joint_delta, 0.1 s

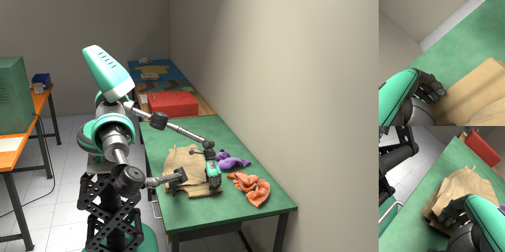R joints 37 81 -64 121 112 -45 -74, 302 -194 849, -1 12 -99, 0 99 12, 46, tips 15 16 124, 21 78 125, 4 77 125, -13 78 122, -27 80 109. L joints 72 -15 -79 33 89 -58 -51, 508 -190 850, 0 8 -100, 0 100 8, 47, tips 15 -15 124, 21 -77 126, 4 -77 126, -13 -78 122, -27 -80 109. Torso joints 297. Base. Camera 71 -1449 1841, 22 87 -43, 97 -24 1

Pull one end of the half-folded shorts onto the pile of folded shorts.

R501500501500500499500499t500500500i500500500m499500500l500500500 L500500501501500500500496t500496500i500500500m500500500r500500500l500500500 B500500500
